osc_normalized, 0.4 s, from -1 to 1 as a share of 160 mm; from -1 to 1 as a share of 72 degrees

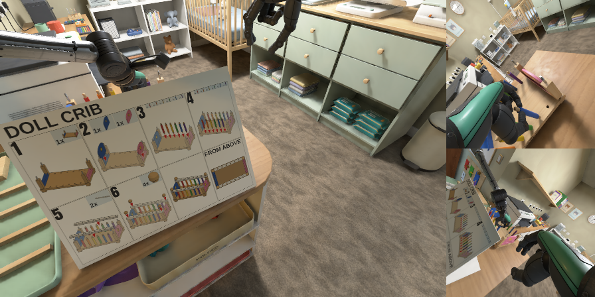R 647 33 300, 6 29 -96, 21 93 30, 34, tips 15 22 124, 24 71 125, 6 71 125, -10 40 66, -21 39 60. L 632 358 119, 2 6 -100, -93 -36 -4, 3, tips 18 -33 106, 19 -57 108, 7 -45 63, -10 -43 56, -22 -42 51. Base. Head 11 34. Camera 170 18 457, 69 16 -71, 19 -98 -4

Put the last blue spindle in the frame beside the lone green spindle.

[0.000, 0.000, 0.000, 0.000, 0.000, 0.000, 0.30, 0.000, 0.000, 0.000, 0.000, 0.000, 0.000, 0.000, 0.000, 0.000, 0.000, 0.000, 0.000, 0.000, 0.000, 0.000, 0.004, 0.003, -0.035, 0.000, 0.000, 0.000, 1.00, 0.000, 0.000, 0.000, 0.000, 0.000, 0.000, 0.000, 0.000, 0.000, 0.000, 0.000, 0.000, 0.000, 0.000, 0.000, 0.000, 0.000, 0.000, 0.000, 0.000]
